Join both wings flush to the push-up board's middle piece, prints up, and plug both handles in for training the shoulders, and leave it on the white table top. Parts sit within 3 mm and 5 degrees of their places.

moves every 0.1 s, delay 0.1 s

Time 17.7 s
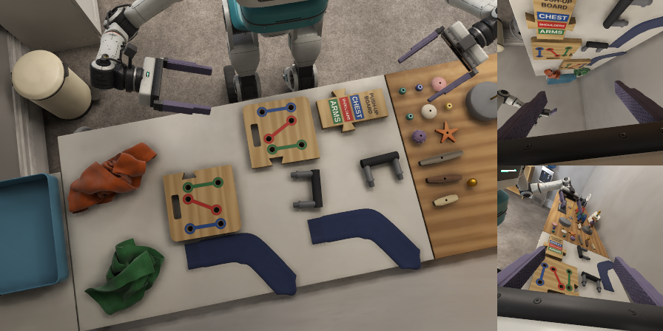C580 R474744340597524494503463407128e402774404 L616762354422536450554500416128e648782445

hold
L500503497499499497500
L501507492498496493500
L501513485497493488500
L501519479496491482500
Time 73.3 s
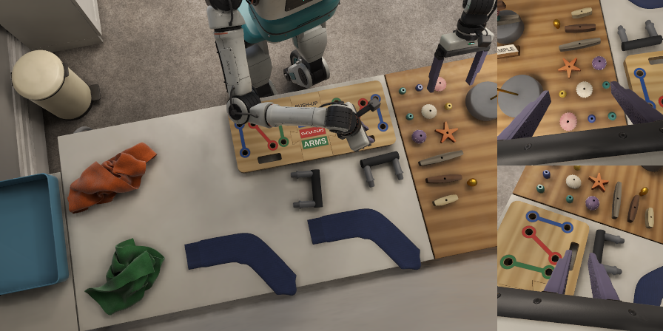C580 R591791322553585502533482408040e496775339 L654786359510584447402499480114e662766458

R512489497472482501540
R511492497472483504540
R510495497473484507528e508488496
R510497497473484510500e512487497
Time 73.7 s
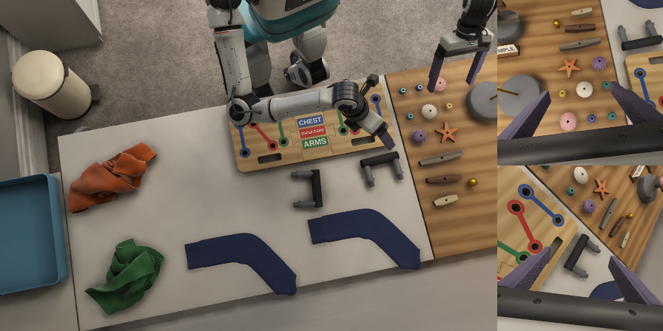C580 R596786320554582481556448436120e496770336 L654786359510584447402499480114e662766458

R509500497474484512500
R509502497475485515500
R509504497477485518500
R508506498478486520500
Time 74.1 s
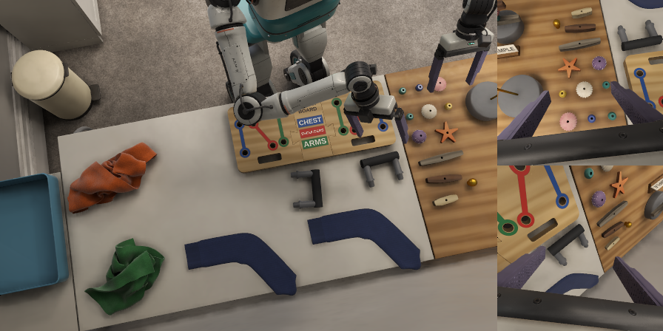C580 R600786319547580462576441471128e502763334 L654786359510584447402499480114e662766458

R507509498480486521500
R507515497482487524500e525474503
R507522496484488525500
R507531495488490522500
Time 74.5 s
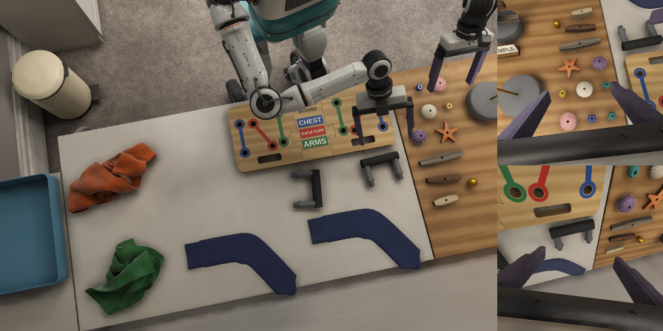C580 R604790318530577443595471510128e513752335 L654786359510584447402499480114e662766458

R505537494492492517500
R503534494496495510500
R502526496499498504500
R501514499
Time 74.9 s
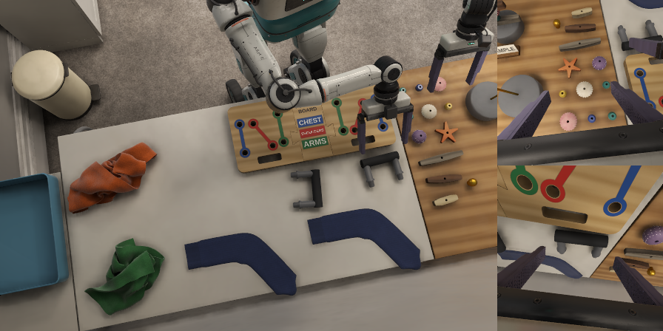C580 R606805315517574435597499524128e522752340 L654786359510584447402499480114e662766458

hold
R500500500
hold
R500501499
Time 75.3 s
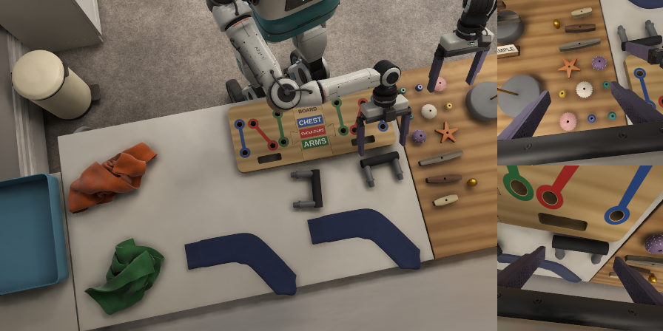C580 R607808315516574435597500525128e523754340 L654786359510584447402499480114e662766458

R501506496
R502512492
R502515492
R502515492
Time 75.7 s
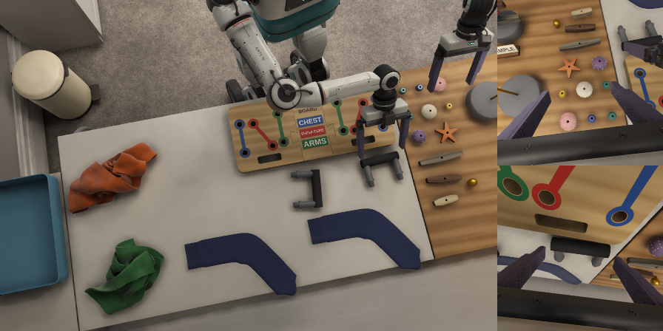C580 R607812312516575435597500524128e523755341 L654786359510584447402499480114e662766458

R502514492e503498501
R502513492
R502512492
R502512494500500500500
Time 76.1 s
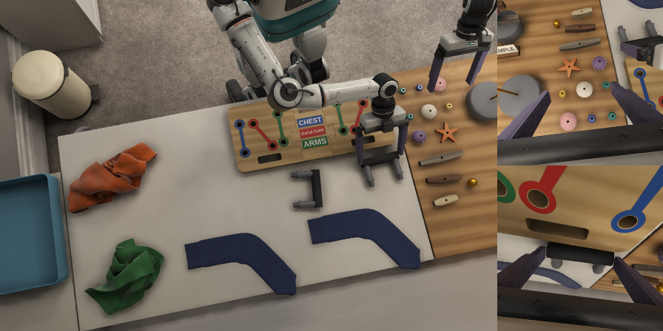C580 R608818309516574435597500524128e524755341 L654786359510584447402499480114e662766458

R501506496
R500501499
hold
R500500500500500500482
hold
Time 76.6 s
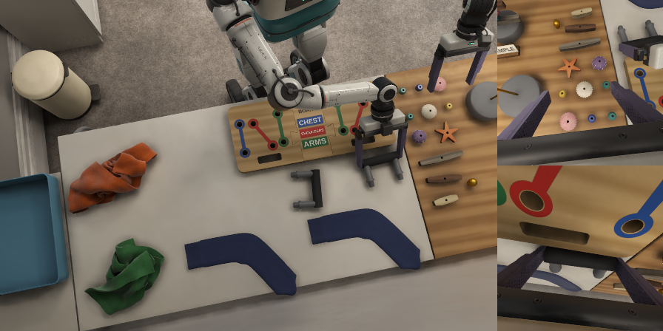C580 R609821307516574435597500524128e524756342 L654786359510584447402499480114e662766458

hold
hold
hold
hold
R500489500
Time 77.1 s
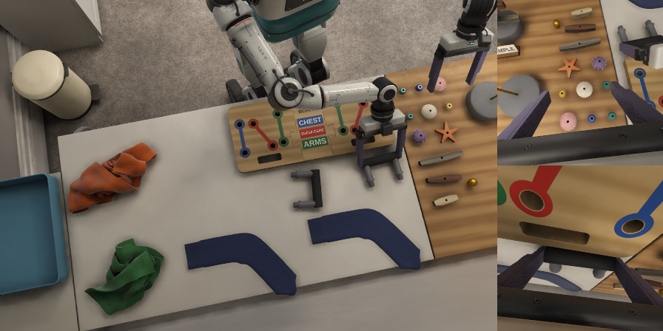C580 R608821307516574435597500524123e524756342 L654786359510584447402499480114e662766458

R500477500
R500469500
R499467500500500499500
R490466500501501494500
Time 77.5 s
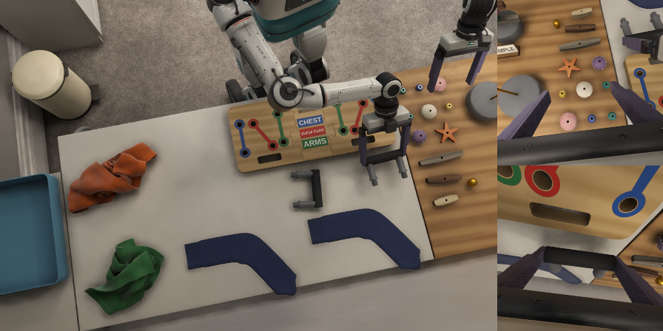C580 R609810307517575435597500525123e524752341 L654786359510584447402499480114e662766458

R480468501504503487500
R467473502508504479500
R457478503512505474500e420513477
R451484504517506472500e411519487
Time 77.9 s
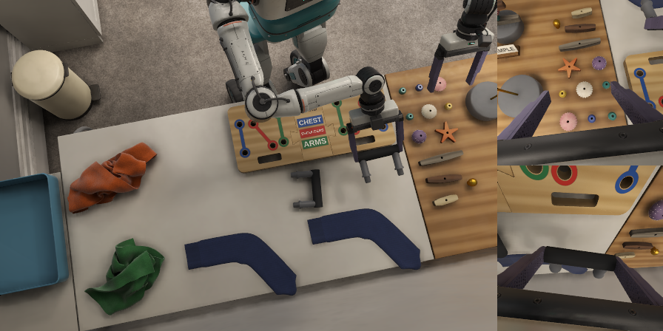C580 R598797308532574441595474519123e507748332 L654786359510584447402499480114e662766458

R451488505521507473500e409515498
R458491509523509476500
R467492512525511478500
R477494515527513481500
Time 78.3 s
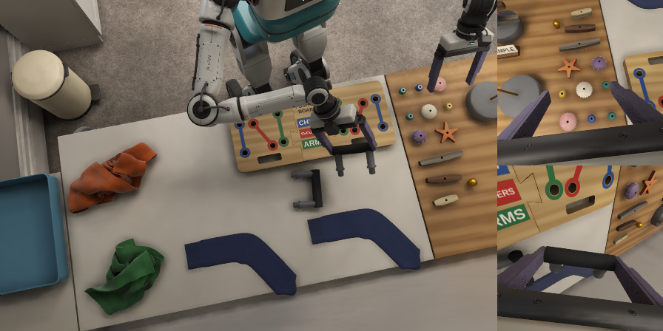C580 R578792311556573459577437493123e470755330 L654786359510584447402499480114e662766458

R486496517527516483500
R495497519526518486500
R502497521526519488500
R509498522525521489500
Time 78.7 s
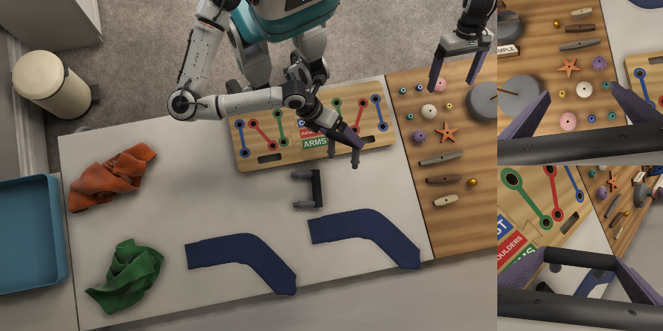C580 R573790319565571474553432449123e456759335 L654786359510584447402499480114e662766458

R514500524525523489500
R519500525524524490500
R522500525523524490500
R524502525523524491500
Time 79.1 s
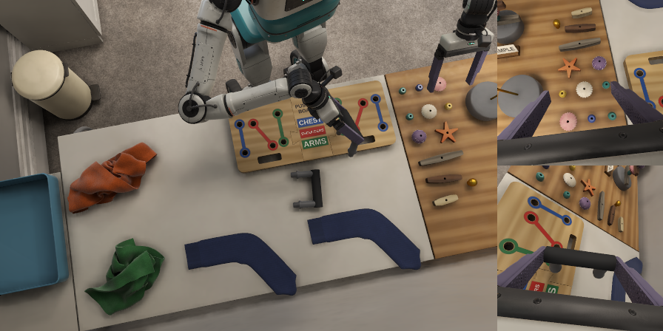C580 R580790330568570477518453413123e462766336 L654786359510584447402499480114e662766458

R524503525523524491500
R522504524523523491500
R520506522520520491500
R514508516515515494500
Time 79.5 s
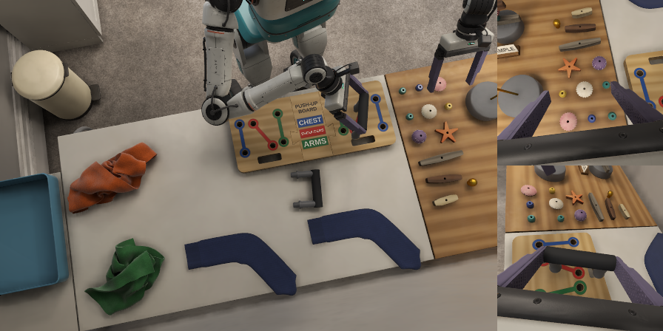C580 R590792341569569476480487403123e477777339 L654786359510584447402499480114e662766458

R509510510510510496500
R504506505
R501502501
R500500500500500500500
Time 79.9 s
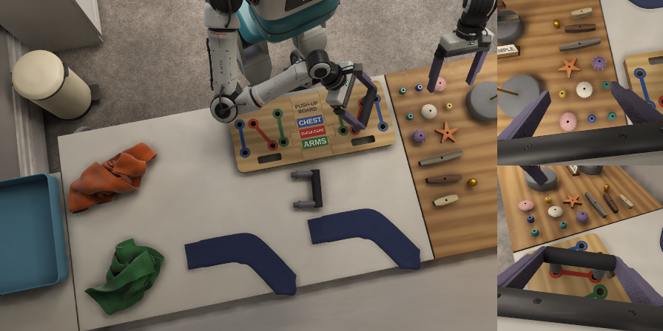C580 R593795345569568476467500405123e482784343 L654786359510584447402499480114e662766458

R500500500
hold
hold
R500505500
R500510501501500500500
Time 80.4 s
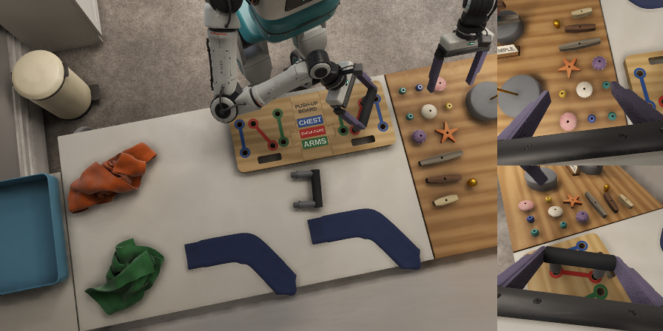C580 R593795345569568476467500405123e482784343 L654786359510584447402499480114e662766458

R500511500
R500510500
R499512500
R499516501
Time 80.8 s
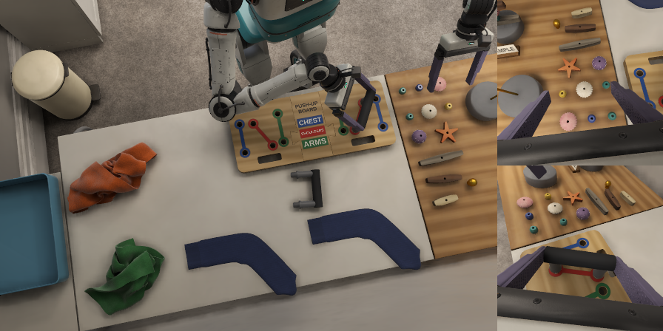C580 R593799345569568476467500406123e481785344 L654786359510584447402499480114e662766458

R500519500
R500519500
R499514500
hold
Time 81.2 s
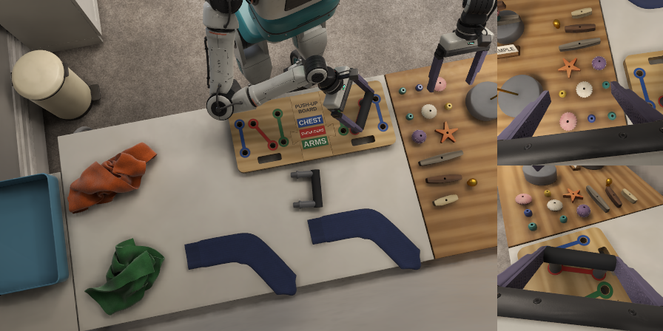C580 R594803345570567476467500405123e479787346 L654785359510584447402499480114e662766458

hold
R499507501501500501500
R500503501
R500500501
R500498501501500500500
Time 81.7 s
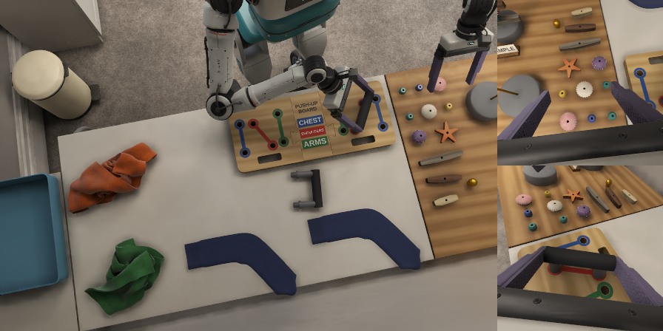C580 R594803345571567476467500405123e478787346 L654786359510584447402499480114e662766458

R500497501
R500497501500500500500
hold
hold
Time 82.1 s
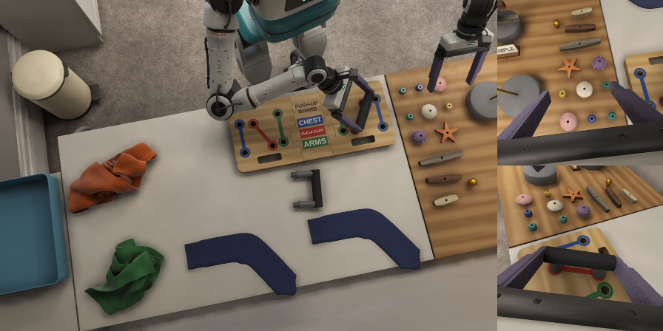C580 R594803345570567476467500405123e479787346 L654786359510584447402499480114e662766458

R500497501500500500510
hold
hold
hold
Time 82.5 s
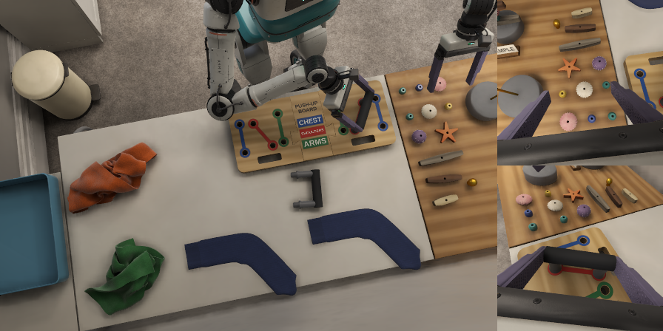C580 R594802345570567476467501405126e479787346 L654786359510584447402499480114e662766458

R499502499
hold
hold
hold
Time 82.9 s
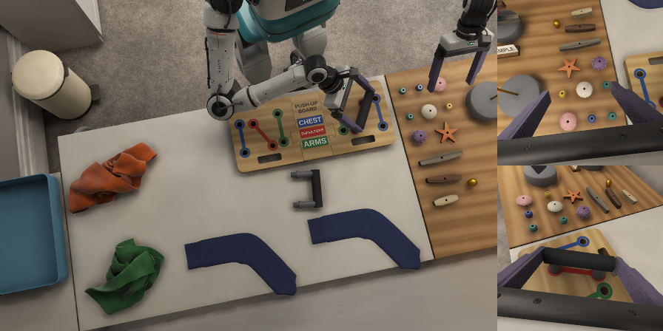C580 R594802345570567476467500405128e479787346 L654786359510584447402499480114e662766458

hold
R494491502
R488481504
R486477504
R485478501
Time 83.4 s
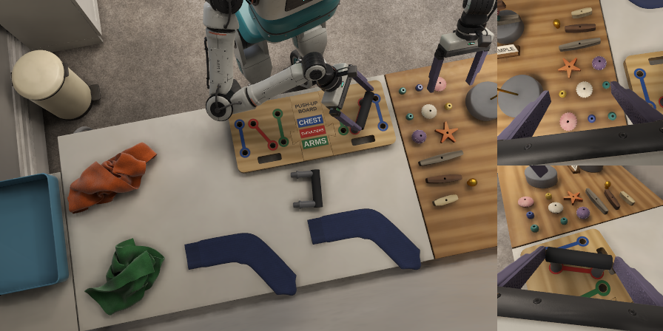C580 R591798346570567476467500405128e478786345 L654786359510584447402499480114e662766458

R479482488500502501500
R473487474501504501500
R467491462501505502500
R463494454501506503500e460480496
